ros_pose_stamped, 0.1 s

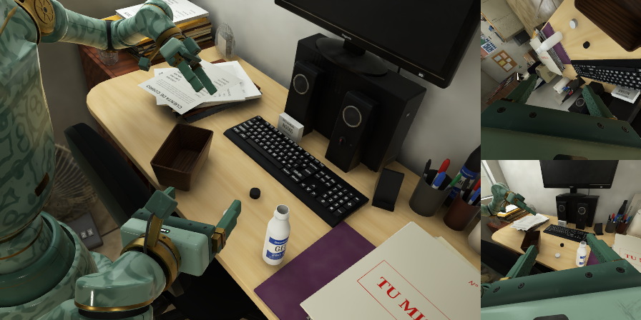R 551 -190 322, 27 93 -25, 96 -23 16, 97. L 489 219 254, 68 -54 -50, 21 79 -58, 89. Camera 620 -566 769, -3 73 -68, 99 10 6
right_pose: {position: {x: 0.5514, y: -0.1902, z: 0.3222}, orientation: {x: -0.590, y: -0.525, z: -0.518, w: 0.328}}
right_gripper: {position: 0.0970}
left_pose: {position: {x: 0.4886, y: 0.2193, z: 0.2539}, orientation: {x: -0.023, y: 0.866, z: -0.323, w: 0.382}}
left_gripper: {position: 0.0890}

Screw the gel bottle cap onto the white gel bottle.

right_pose: {position: {x: 0.5724, y: -0.1754, z: 0.2881}, orientation: {x: -0.616, y: -0.511, z: -0.507, w: 0.320}}
left_pose: {position: {x: 0.4957, y: 0.1787, z: 0.2286}, orientation: {x: -0.079, y: 0.892, z: -0.288, w: 0.340}}
left_gripper: {position: 0.0850}
